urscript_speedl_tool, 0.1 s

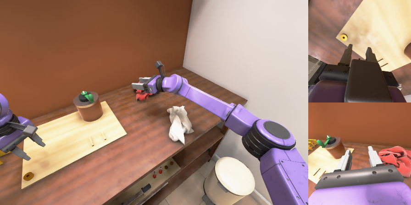R -80 359 569, -84 26 49, 50 0 86, 50. L -429 433 247, 2 100 1, 36 -2 93, 44. Base. Camera 531, 0 65 76, 100 0 0

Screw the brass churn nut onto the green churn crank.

speedl(in_tool([-0.001, -0.006, 0.004, 0.00, 0.00, 0.00]), a=5) # right
rq_move(118) # right
speedl(in_tool([0.003, -0.109, 0.046, 0.00, 0.01, -0.06]), a=5) # left
rq_move(137) # left
set_base([0.000, 0.000, 0.00])
